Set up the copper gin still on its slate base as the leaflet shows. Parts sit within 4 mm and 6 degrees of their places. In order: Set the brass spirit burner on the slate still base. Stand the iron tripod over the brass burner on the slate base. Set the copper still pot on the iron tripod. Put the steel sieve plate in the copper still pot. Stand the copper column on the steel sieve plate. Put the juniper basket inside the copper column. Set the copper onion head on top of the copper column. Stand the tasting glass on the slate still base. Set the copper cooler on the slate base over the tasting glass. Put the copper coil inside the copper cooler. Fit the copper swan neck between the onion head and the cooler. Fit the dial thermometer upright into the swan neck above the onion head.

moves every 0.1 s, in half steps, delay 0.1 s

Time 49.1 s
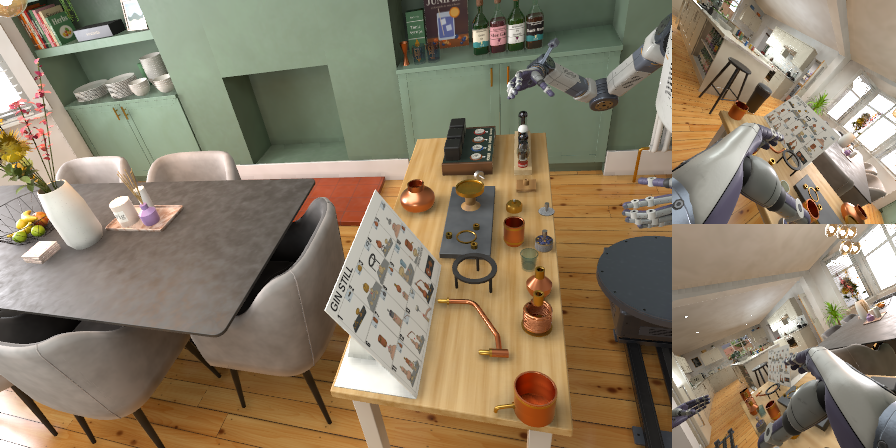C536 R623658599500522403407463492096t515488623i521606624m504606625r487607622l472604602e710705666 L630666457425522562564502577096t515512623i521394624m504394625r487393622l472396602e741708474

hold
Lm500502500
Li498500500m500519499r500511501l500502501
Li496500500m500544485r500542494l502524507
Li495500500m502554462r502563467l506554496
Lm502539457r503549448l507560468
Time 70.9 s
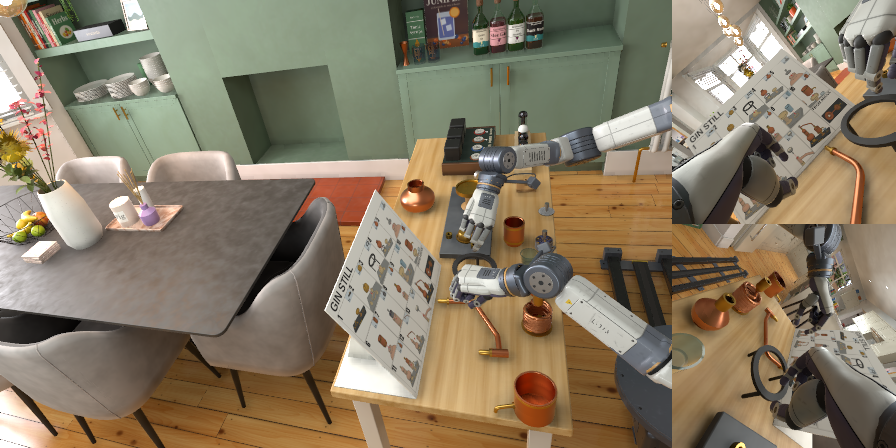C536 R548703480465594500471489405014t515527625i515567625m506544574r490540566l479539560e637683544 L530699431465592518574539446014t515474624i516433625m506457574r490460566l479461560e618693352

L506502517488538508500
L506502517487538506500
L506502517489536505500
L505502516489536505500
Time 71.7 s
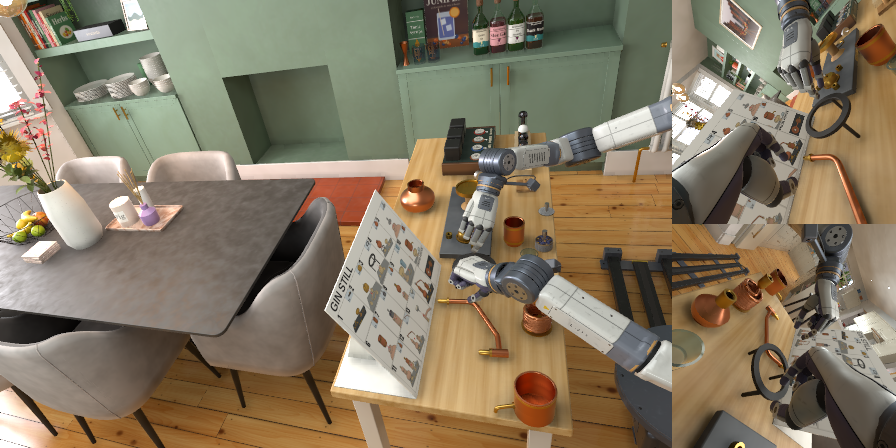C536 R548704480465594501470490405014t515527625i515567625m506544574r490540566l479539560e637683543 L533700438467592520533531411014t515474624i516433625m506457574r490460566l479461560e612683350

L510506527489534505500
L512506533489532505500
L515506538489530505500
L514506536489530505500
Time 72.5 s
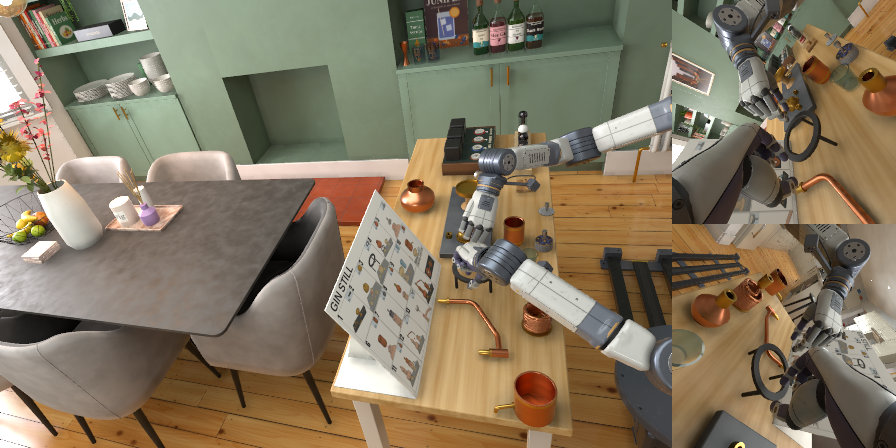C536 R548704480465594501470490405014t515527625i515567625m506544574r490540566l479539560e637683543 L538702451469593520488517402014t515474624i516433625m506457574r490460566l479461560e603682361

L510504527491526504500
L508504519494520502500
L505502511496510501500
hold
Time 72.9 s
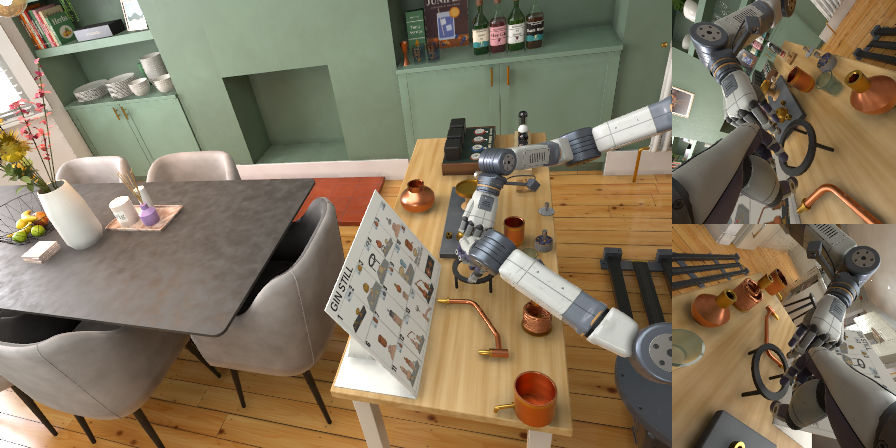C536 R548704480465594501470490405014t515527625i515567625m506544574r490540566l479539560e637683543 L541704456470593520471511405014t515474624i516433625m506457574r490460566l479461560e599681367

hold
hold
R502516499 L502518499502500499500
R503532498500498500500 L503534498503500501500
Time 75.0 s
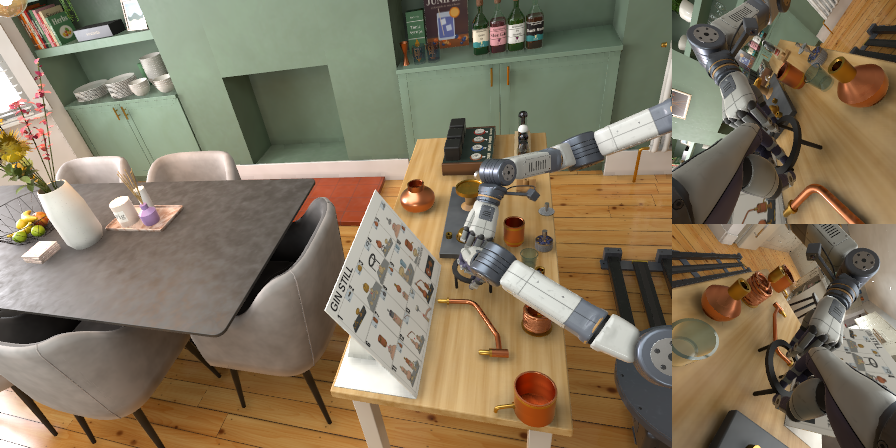C536 R548711480465594501471490405000t515537624i516559626m506544573r490540564l479539558e639686542 L541712456470593520471511405001t515465624i516440625m506457574r490460566l479461560e601684368

Rt501514495i502485495m500500497r500500497l501501498 Lt501488496i503517495l501500497
R500488500m500500497r500500497l500500498 L500488500m500500497r500500497
R500468500m500500497r500500497l500500498 L500468500t501487496m500500497r500500497l501499497
R500444500m500500497r500500497l500500498 L499444498m500500497r500500497
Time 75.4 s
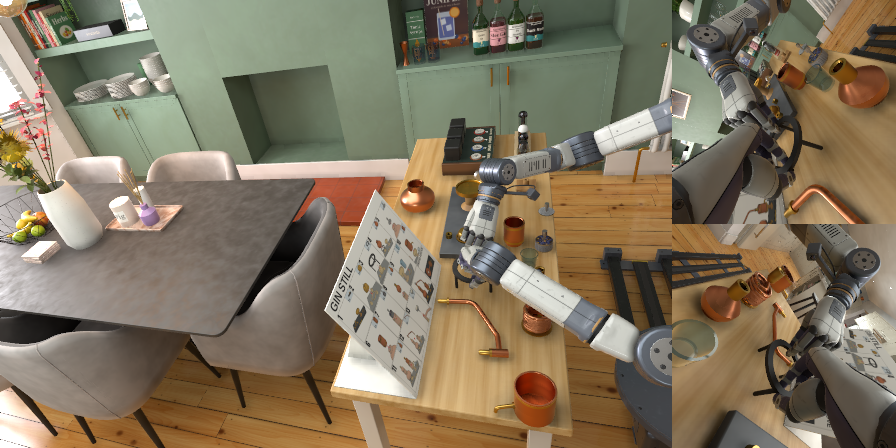C536 R548710480465594500471490405000t515537624i516559626m506544569r490540561l479540555e639686542 L541710456470593520471511405000t515465624i517443625m506457571r490460563l479461557e601684368

R501428502 L500428500t502487495m500500497r500500497l500500498
R501428502m500500497r500501498l500501498 L500428500m500500497r500500497l500500498
R500440500 L499440498
R500462500m500500497r500501498l500501498 L499462498m500500497r500499498l500499498
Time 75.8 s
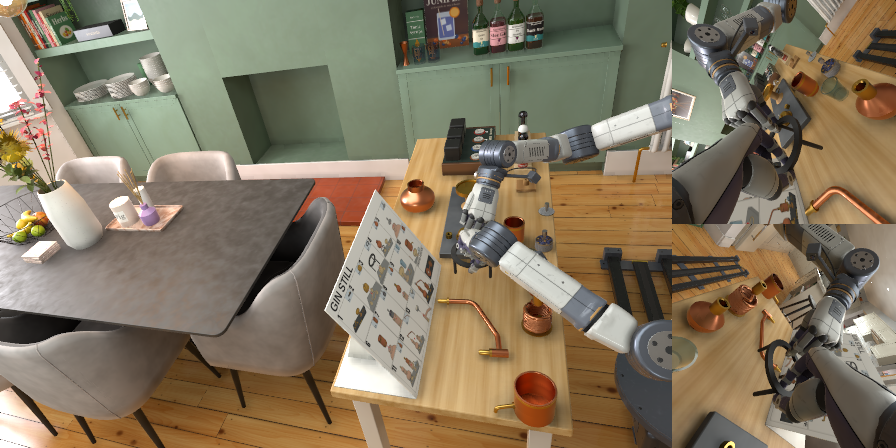C536 R548696480464593500471490405000t515537624i516559626m506544566r490540558l479540553e636681543 L541697456470593520471511405000t515464624i517443626m506456567r490460559l479460554e598679368

R500482500500500500500
L500494500m500500497r499499498l500499498
Rm500501499r499502499l500501499
hold
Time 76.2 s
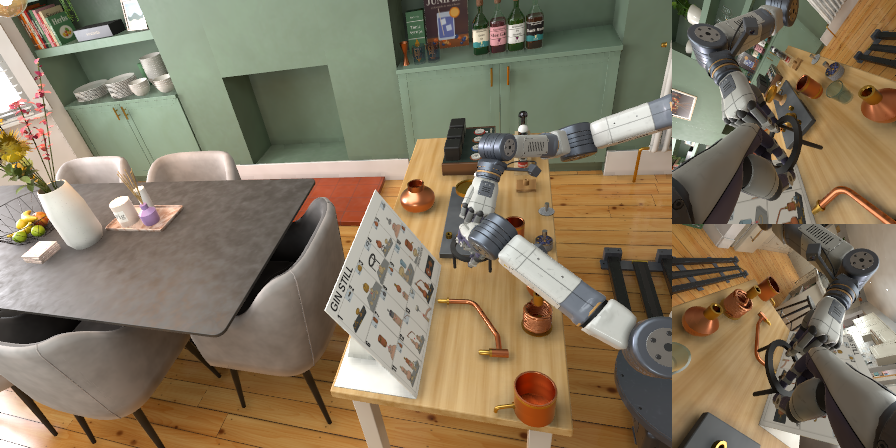C536 R548693480464593500471490405000t515537624i516559626m506544563r491541556l478541551e634678544 L541693456470593520471511405000t515464624i517442626m506456564r490459557l478459552e597677368

Lm500499499r500498499l500499499 B500503500
B500509500
B500514500
B500511500
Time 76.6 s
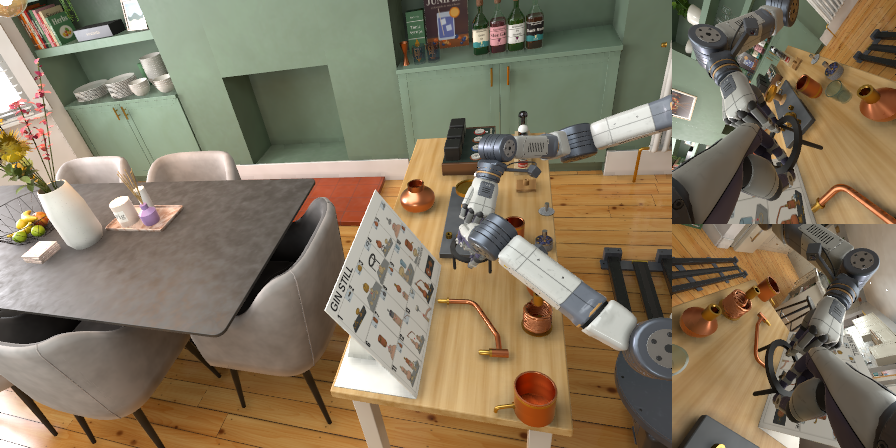C536 R548693478464593500471489405000t515537624i516559626m506545563r490542556l478542551e634678542 L540693454470593520471511405000t515464624i517442626m506455563r490457556l478458551e597677367

R501500497
hold
hold
hold
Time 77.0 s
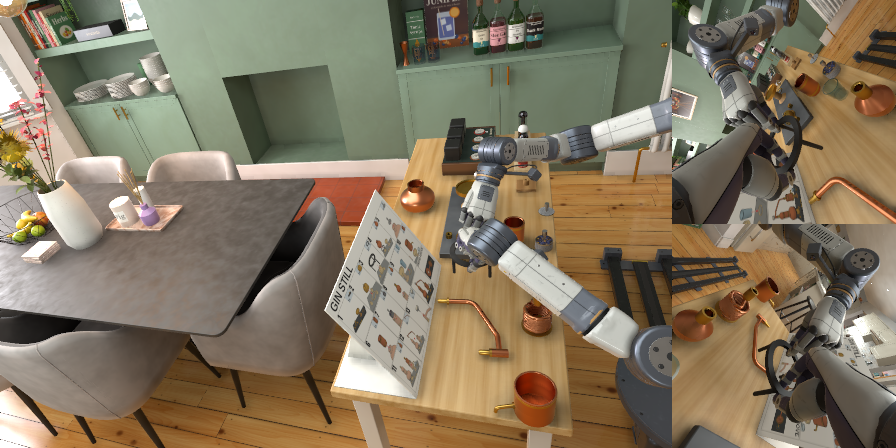C536 R547693476464593500471489405000t515537624i516559626m506545563r490542556l478542551e633678539 L540693452470593520471511405000t515464624i517443626m506455563r490457556l478458550e596677364

hold
hold
hold
R505498518500506500500 L501498521500506500500
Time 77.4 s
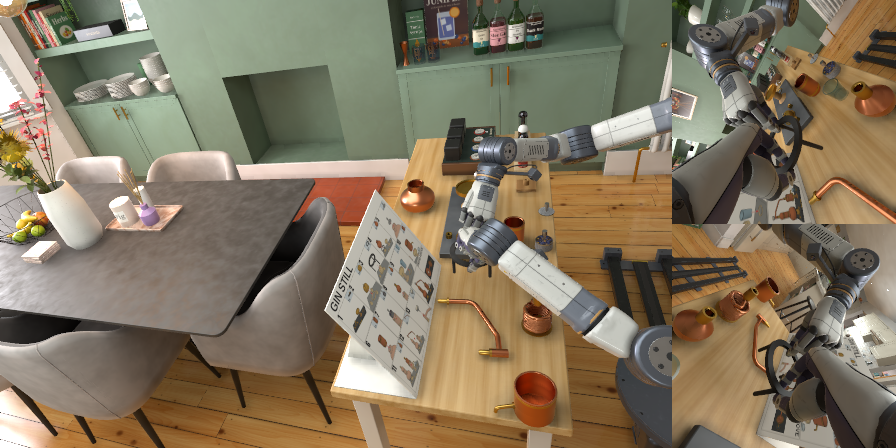C536 R547693476464593500471489405000t515537624i516559626m506545563r490542556l478542551e633678540 L540693452470593520471511405000t515464624i517443626m506455563r490457556l478458550e596677364

R509498539500512500500 L499500543500512500500
R514500562500516500500 L500500569500516500500
R517500577500520500500 L498500585500520500500t503487496
R520500585500524500500 L499498594500524500500
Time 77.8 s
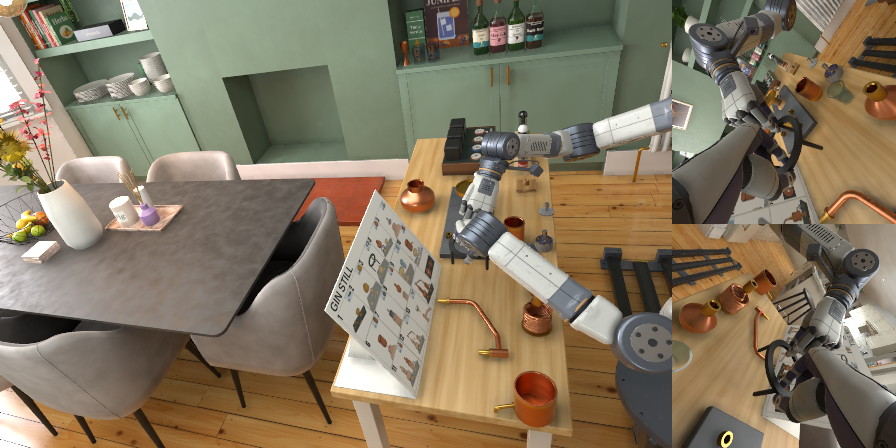C536 R549693485465593504463490408000t515537624i516559626m506545563r490542556l478542551e637679544 L540693462472593523463511408001t515465624i517443625m506455563r490457556l478458550e593677371

R520500585500526500500 L499498594500526500500
R520498585500524500500 L499498594499524503500
R518500583500524500500 L500500595499524503500
R517500582500524500500 L499500594500524500500
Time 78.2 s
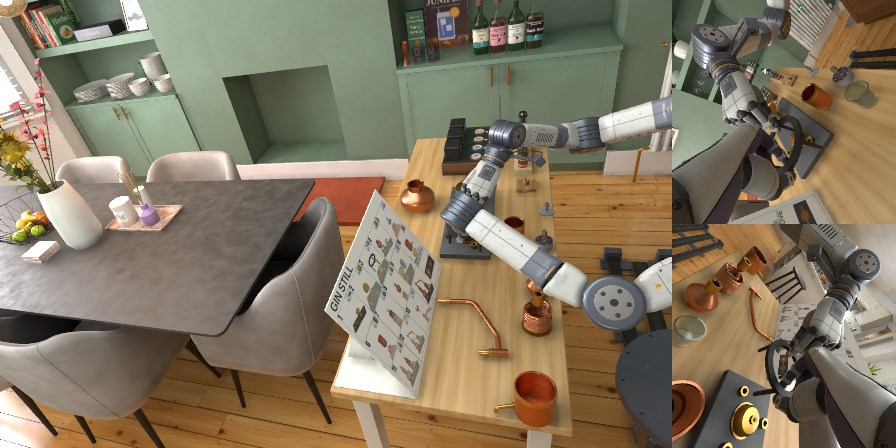C536 R553693503466593510447489416000t515537624i516559626m506545563r490542556l478542551e646681554 L540693482476593527447511416001t516465624i517443626m506455563r490457556l478458550e588673391

R517502577500524500500 L500502588500522500500
R512506559500518500500t500513496i503484494r500501500 L501508568500518500500
R511516538502512499500 L501516545500512500500
R505526518502506499500 L498526523
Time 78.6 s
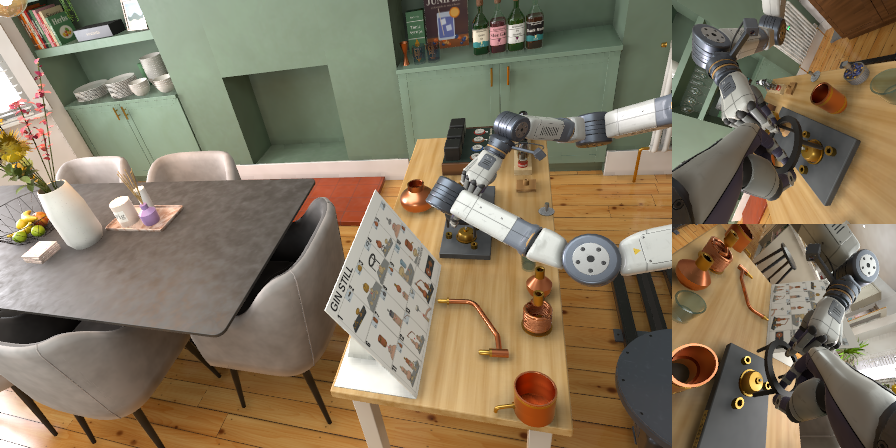C536 R556694517467593514435489425000t515537624i516558626m506545563r490543556l478542551e654681561 L540694499481593530435511425001t516465624i517443625m506455563r490457556l478458550e588666411

R501532509 L499532510
R501524504 L499522503501500502500
L500508500
hold
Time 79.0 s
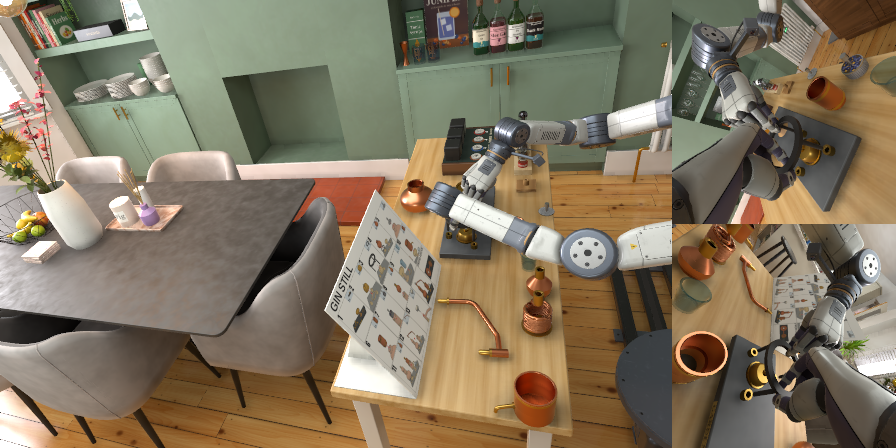C536 R557700519468593516434490426000t515537624i516558626m506545563r490543556l478542550e657683562 L540700501481593531433511426001t516465624i517443625m506455563r490457556l478458550e589666416

hold
R501508497497502499500 L499508498497500499500
R501518497 L499518498496502498500
R502524499 L500522500
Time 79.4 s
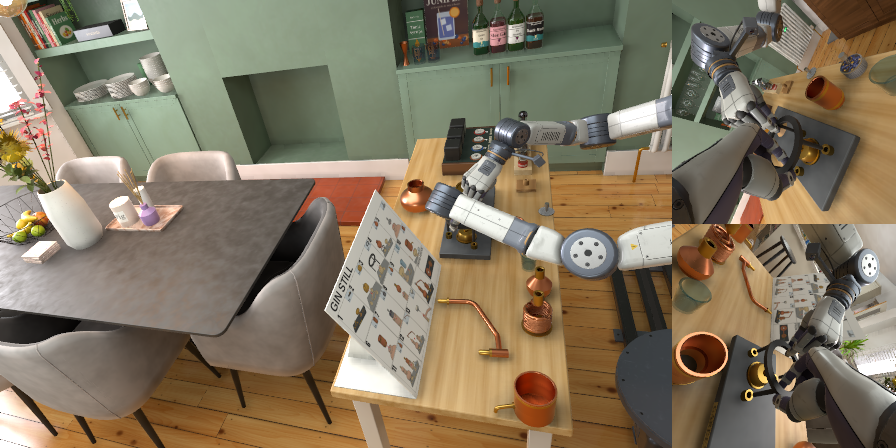C536 R557701519468594515433489426000t515537624i516558626m506545563r490543556l478542550e657683562 L540701501481594530433511426001t516465624i517443625m506455563r490457556l478458550e589666416

R503520501 L498518501
R502518499 L500518500
R500516500 L500516500
R500510500
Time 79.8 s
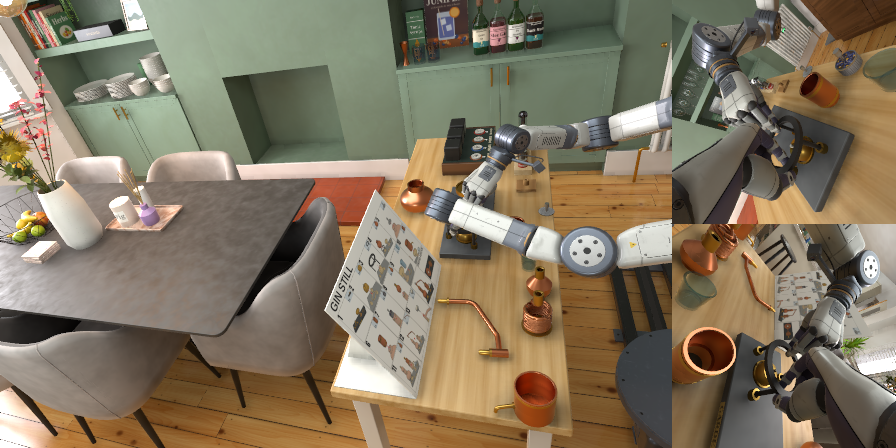C536 R557705519468594515433489427000t515537624i516558626m506545563r490543556l478542550e658685561 L540705501482594530433511427001t516465624i517443625m506455563r490457556l478458550e590667418

L500502500
R502500499
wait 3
Rt501507498i501492497 Lt501493498i500507498
Rt500499500i500499500 Lt501500500i500501500
Rt500498500i500502500 Lt500502500i500498500
Rt500496500i500504500 Lt500504500i500496500
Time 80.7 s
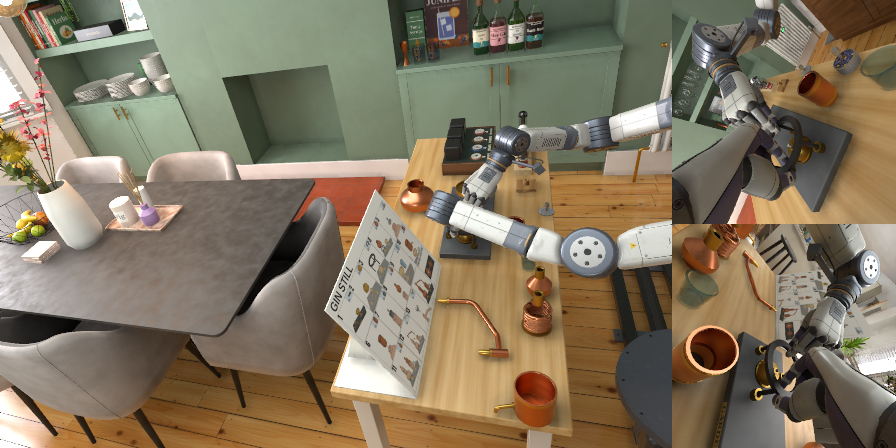C536 R557706519468594515433489427002t515536625i516559626m506545563r490543556l478542550e659686561 L540706501482594530433511427002t516465624i516442626m506455563r490457556l478458550e590667418

Rt500491500i500509500m500500502r500499502l500499501 Lt500508500i500491499m500500502r500501502l500501501
R500496500i499508500m500498506r500497504l501498505 L500496500i499491499m500503504r500503503l501502505
R500478500i499504500m500499504r500499505l500498504 L500478500t499504500i499495500m500501507r500502506l500501504
R500460500m500499506r500499503l501499505 L500460500m500500506r500501504l500500504
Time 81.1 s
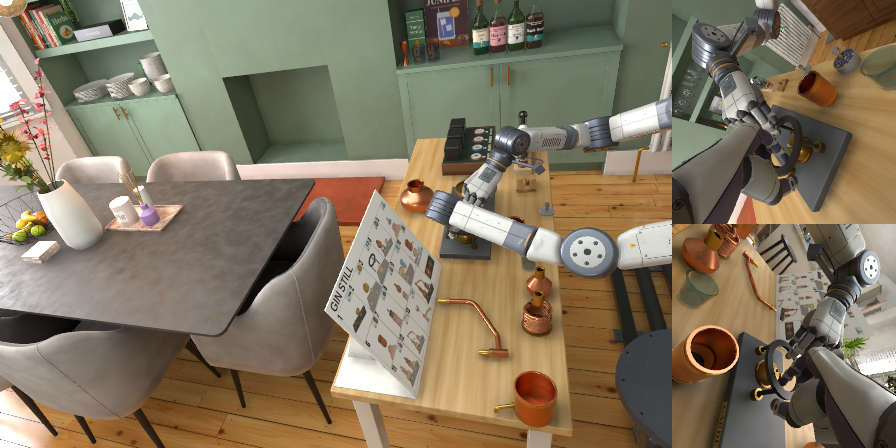C536 R557706519468594515433489426013t515528625i516567626m506545565r490542558l478541552e659686561 L540706501482594530433511427012t516473624i516434625m506456565r490459558l478459552e590667418

R500452500m500500505r500500502l501499504 L500452500m500499506l501501504
R500456500m500500505r500500502l501499504 L500458500m500500502r500500502
R500474500r500500502l500500502 L500474500m500500502r500500502l501501503
R500490500m500500502r500500502l500500502 Lm500500502r500500502
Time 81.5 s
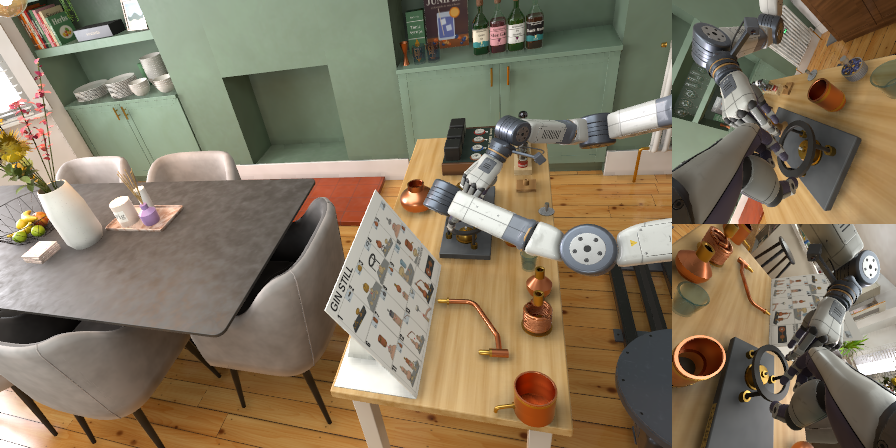C536 R557697519468594515433489426015t515526625i515568626m506543572r490541562l479539558e656682562 L540697501482594530433510427014t515474624i516432626m507457572r490460562l479461558e589664417

Rr500500502l500500501 Lr500500502
Rr500500502 Lr500500502
Lr500500502
Rt500496501i500505501m500500505
Rt500485502i500517502m499504522 Lm500500501
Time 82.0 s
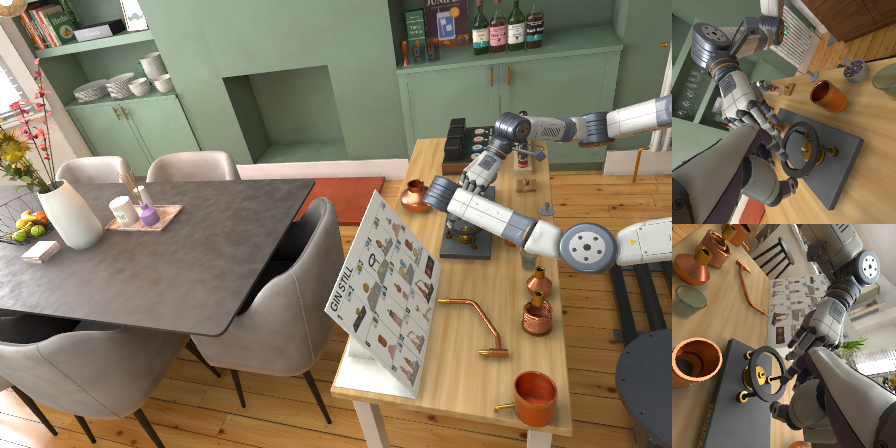C536 R557696519468594515433489426015t515526625i515568626m506543574r490541565l478539560e656682562 L540696501482594530433511427014t515474624i516432626m507457574r490460565l479461559e589664417

Rt500472500i503528500m498527543
Rt500469497i507529497m497553543r500499501
Rt500477496i506520496m501552525
Rt500488498i505510498m502536507
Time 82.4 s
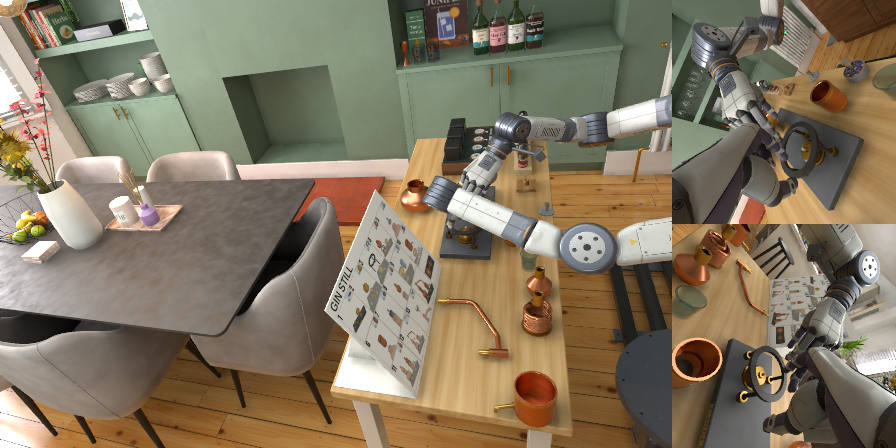C536 R557696519468594515433489426068t515500625i518596626m504569619r490541566l478539560e656682562 L540696501482594530433511427014t515474624i516432626m507457574r490460566l479461559e589664417

Rm502516500
Rm501510499
Rm501508498
Lm499499501
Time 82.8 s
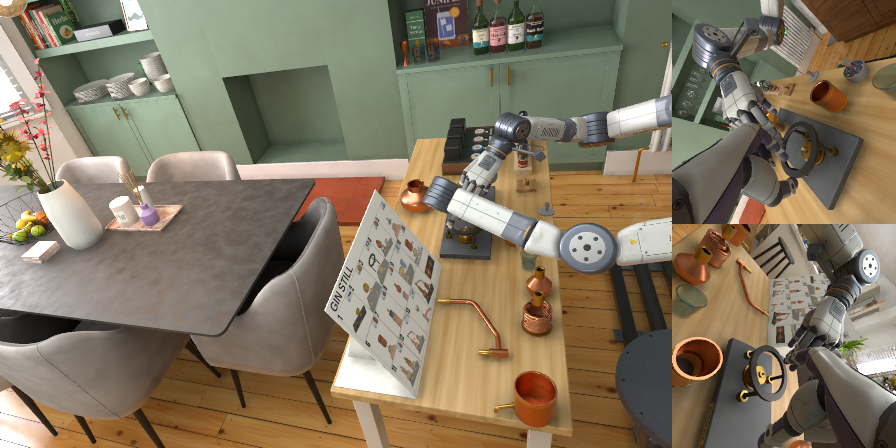C536 R557696519468594515433489427096t515488623i523606624m506604626r490540566l478539560e656682562 L540696500482594530433511427014t515474624i516433626m507457574r490460566l479461559e589664417

R499498498m501507498
Lm499498501
Rm501507498
hold
L502500503m500498502
Rm499507499
R492496505500502500500t500516501i500485501m499490500 L502498492e498500482
R481494519500504500500m499489500 L501492473500496500500m500498502
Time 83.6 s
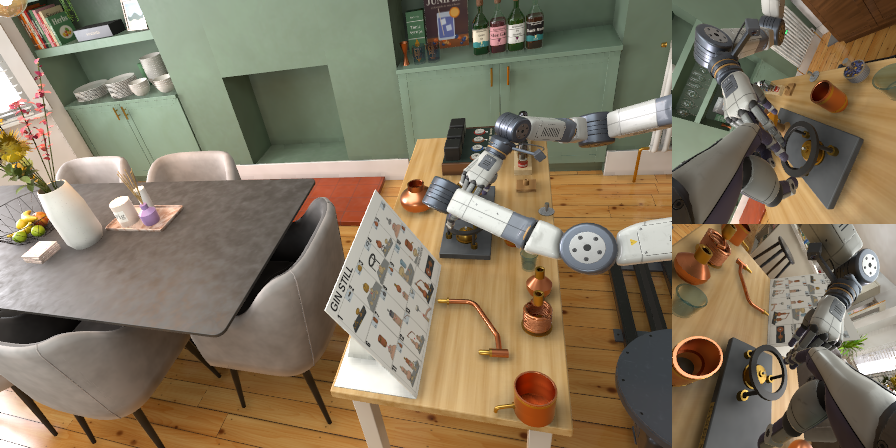C536 R557696520469594515433489427096t515489623i523605624m507606626r490540566l478539560e656682562 L540696500482594530433511427014t515474624i516433626m506457574r490460566l479461559e588664417

R465492542500506500500i500488500m500489500 L500486445500490500500m500499501
R454490561500508500500 L498480420500484500500m500501500
R445490576500514500500m500495500 L497474407500478500500m500501499
R439492583503520501500t500501500m499500500 L497470404502472499500m500501499
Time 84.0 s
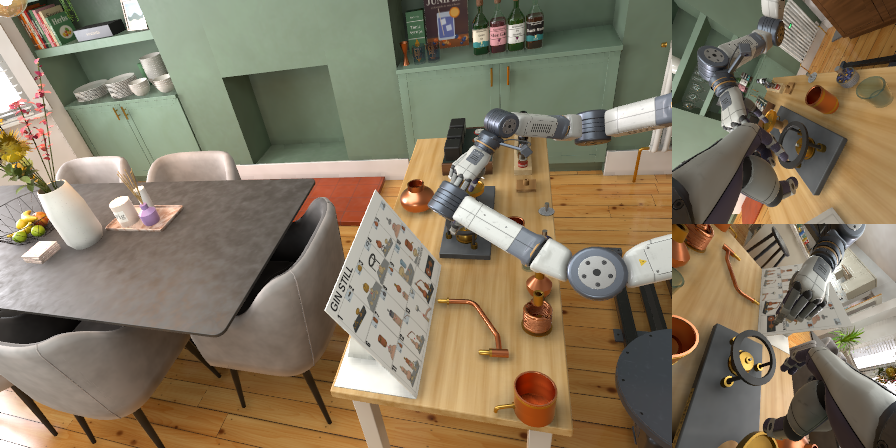C536 R550694529469594516429489430073t515504624i523590625m507594626r490540566l478539560e654680562 L540692488480594529439511421015t515474624i516433626m506456575r490460566l479461559e587668404

R436496585503524501500t500500501m500497500 L499470400502470499500
R437498584502524503500 L499470396501470497500e514510393
R439502583502522503500 L500468393501470497500e518502395
R442504580503522501500 L500466393501470497500e523498399
